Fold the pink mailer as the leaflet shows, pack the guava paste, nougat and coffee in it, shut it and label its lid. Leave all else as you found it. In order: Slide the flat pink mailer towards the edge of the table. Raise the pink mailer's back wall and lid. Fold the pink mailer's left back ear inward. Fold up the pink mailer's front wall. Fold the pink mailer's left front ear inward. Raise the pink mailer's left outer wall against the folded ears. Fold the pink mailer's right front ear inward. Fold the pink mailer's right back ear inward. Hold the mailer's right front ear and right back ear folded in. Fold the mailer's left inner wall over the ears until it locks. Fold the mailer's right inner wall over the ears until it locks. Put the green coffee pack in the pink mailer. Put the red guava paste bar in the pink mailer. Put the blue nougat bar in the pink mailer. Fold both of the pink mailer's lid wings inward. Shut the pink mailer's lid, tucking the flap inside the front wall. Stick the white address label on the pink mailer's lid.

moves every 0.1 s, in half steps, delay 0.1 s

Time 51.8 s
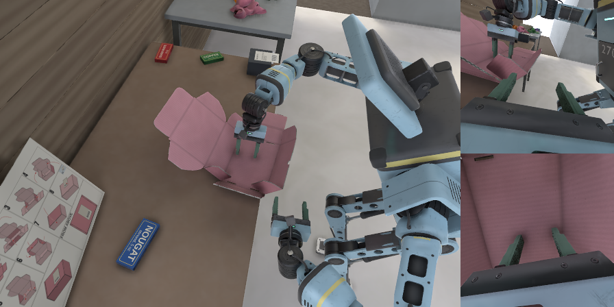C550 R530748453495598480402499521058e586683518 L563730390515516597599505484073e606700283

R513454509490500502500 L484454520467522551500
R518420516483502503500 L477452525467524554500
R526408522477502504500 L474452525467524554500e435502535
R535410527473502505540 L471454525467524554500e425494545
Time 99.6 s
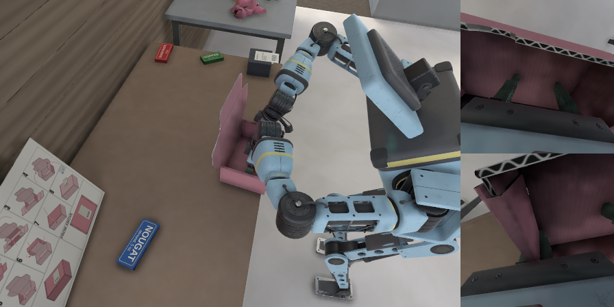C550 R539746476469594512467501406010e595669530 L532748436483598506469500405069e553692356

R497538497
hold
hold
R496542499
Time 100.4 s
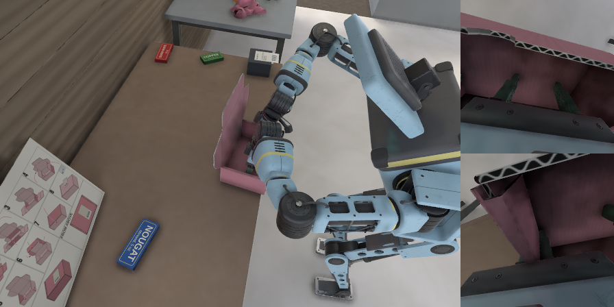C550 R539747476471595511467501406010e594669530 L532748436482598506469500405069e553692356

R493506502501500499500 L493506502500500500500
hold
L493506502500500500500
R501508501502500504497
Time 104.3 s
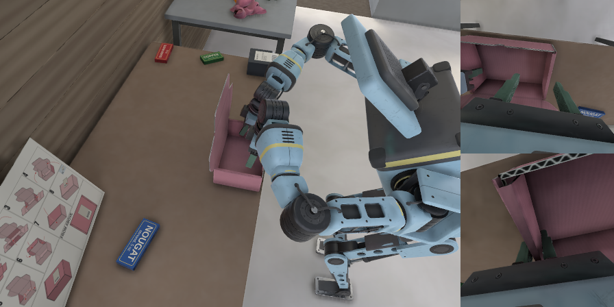C550 R525742478469595506480500402024e593670529 L531714422483598506469500405069e555676345

R500500500
R504490498
R508476500e504478498
R517450499
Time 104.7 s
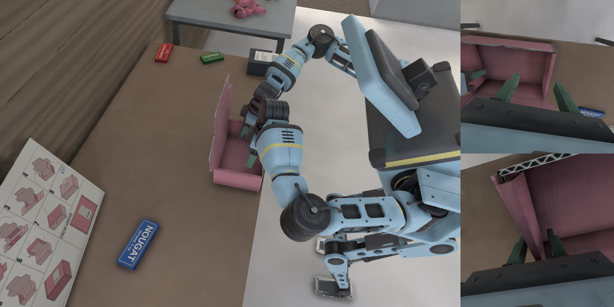C550 R525742478469595506480500402040e594670529 L531714423483598506469500405069e555676345

R527426498
R528420499
R524432503501500499500
R514460502
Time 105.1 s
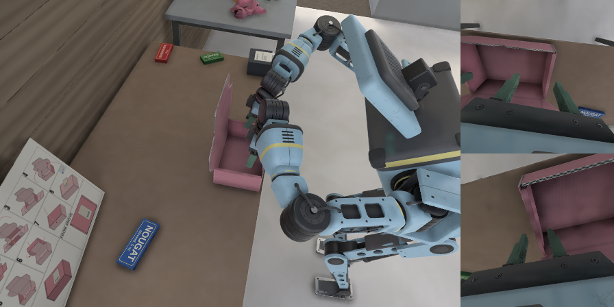C550 R530727478468595506480499402040e598662531 L531714423483598506469500405069e555676345

R506484500
hold
hold
hold
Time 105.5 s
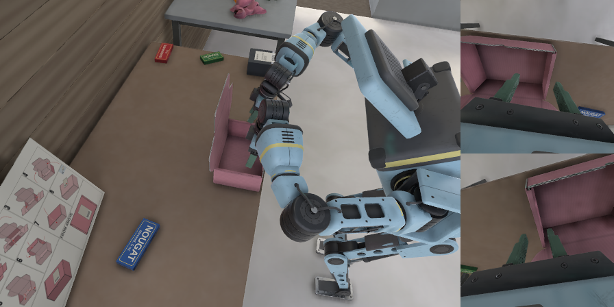C550 R532722478469595506480500402040e599659532 L531714423483598506469500405069e555676345

hold
hold
L501498499
hold
L501498499
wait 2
R500500508499504501538
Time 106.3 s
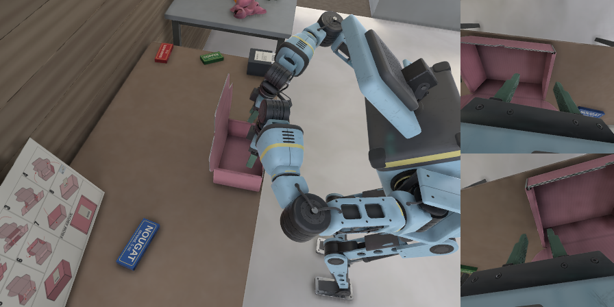C550 R532722478469595506480500402040e599659532 L531714422483598506469500405069e555676345

R504502520496510502500
R507504545492526500500
R511508568487540499500
R515508587482550499500e549508553
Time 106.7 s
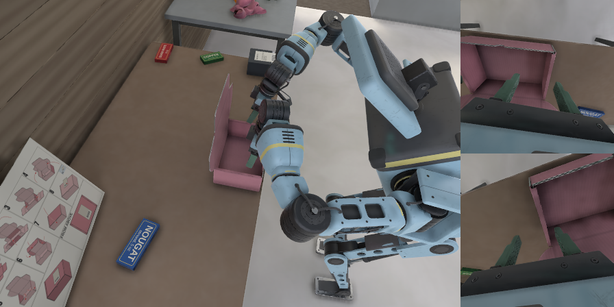C550 R533722483469595506470497405075e602660536 L531714422483598506469500405069e555676345

R517510600480558501500
R517508606479564502500
R518510607477564501500
R517510606479566499500
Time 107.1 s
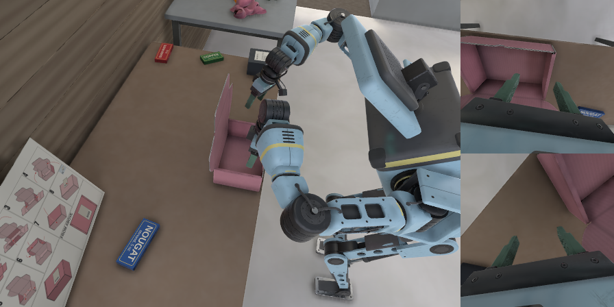C550 R537724504471595505433483427078e614663548 L531714422483598506469500405069e555676345

R518510604479568499500e554514536
R518510601479568499500
R515508596482564499500
R511508576484550499500
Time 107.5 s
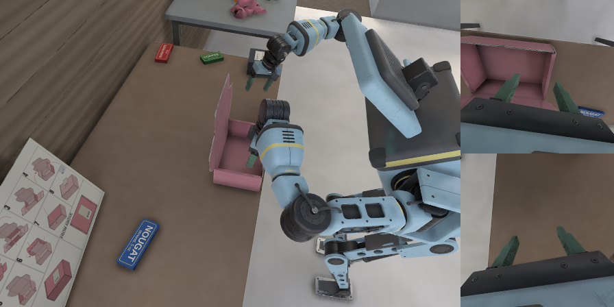C550 R541727527473596503407474474078e626668557 L531714422483598506469500405069e555676345

R508506553490536499500
R504504528496520499500
R502500510
R501498501500500500500
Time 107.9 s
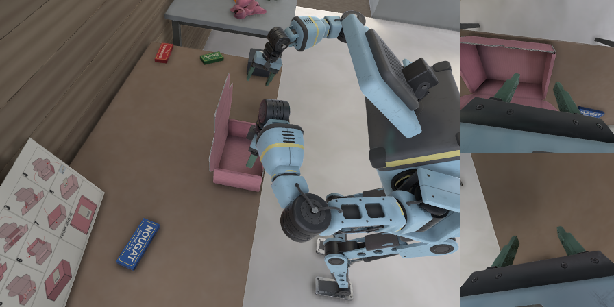C550 R543728540474597502403474504078e631671560 L531714422483598506469500405069e555676345

hold
R500500500500500500500
hold
hold
B500497502
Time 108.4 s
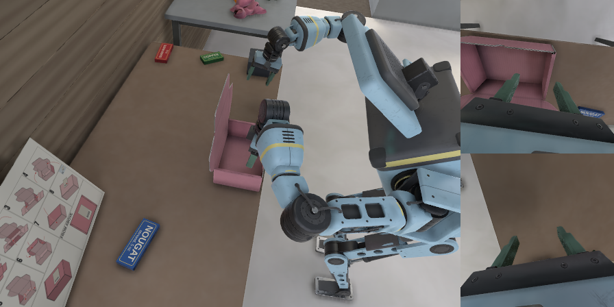C550 R543728540474597502404474504078e631671560 L531714422483598506469500405069e555676345

B501493507
B502488512
R499502501 B503482516
B504478520
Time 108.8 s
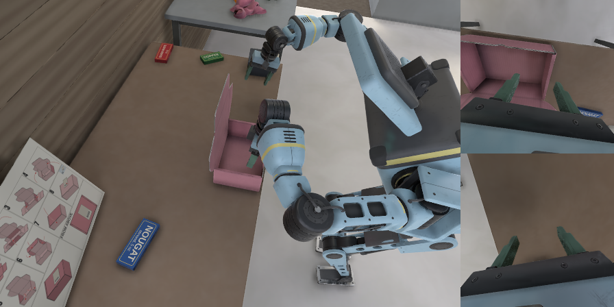C550 R540728541474597502403474502078e629671562 L531714422483598505471500404069e556676345

B504474523
B504471526
B505468529
B506466531
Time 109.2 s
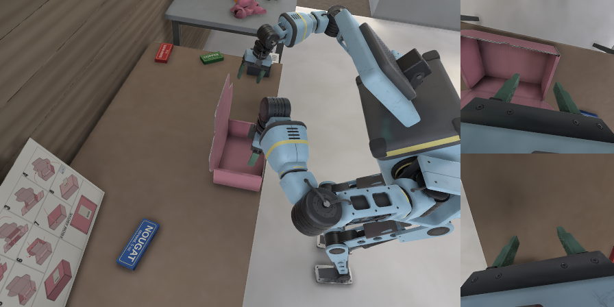C550 R532728543474597500404474494078e619671570 L532714424483598504478500402069e562676349

B506465532
B506464533
B506464533
B506466532
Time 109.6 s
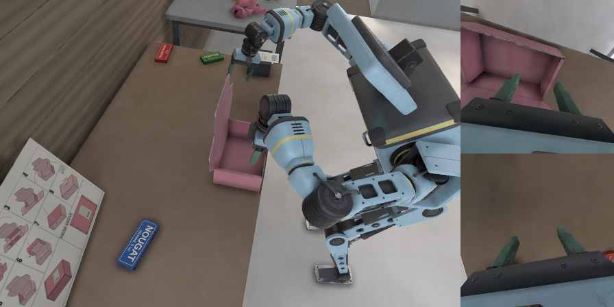C550 R520728545474597497405474485078e604671580 L532714427483598502488500401069e570676354

B506468530
B505469528
B504472525
L501500501 B504476522
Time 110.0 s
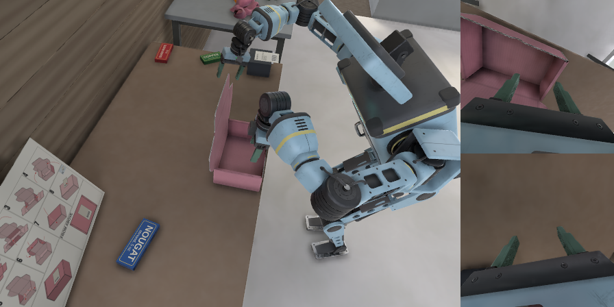C550 R509728545475597495406474476078e590671588 L532714429483598501497500400069e576676360

B503481518
B502485514
B502490509
B501495505
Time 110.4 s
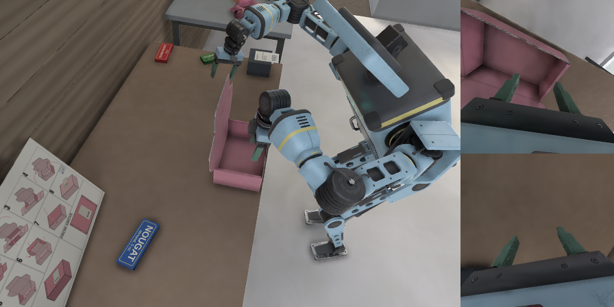C550 R503728545475597494408474471078e580671592 L532714430483598500502500400069e580676364

hold
hold
hold
hold
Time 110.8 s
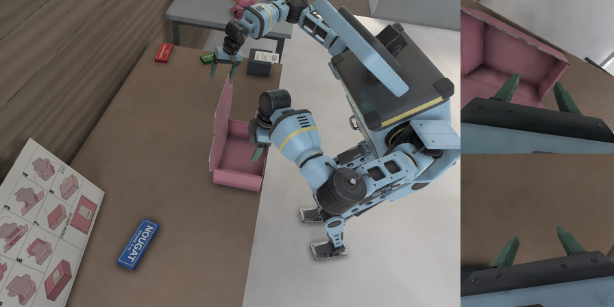C550 R503728544475597493408474471078e579671593 L532714430483598500503500400069e581676365

hold
R499500507499506499500
R496502519496512499500
R492506544491528497500
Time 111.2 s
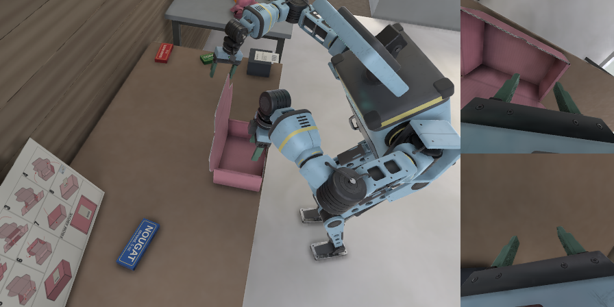C550 R503728546475597493407474474078e579671593 L532714430483598500503500400069e581676365

R486508568488546495500
R481508588486560492500
R480510601483568492500
R480512604483568492500e512508511
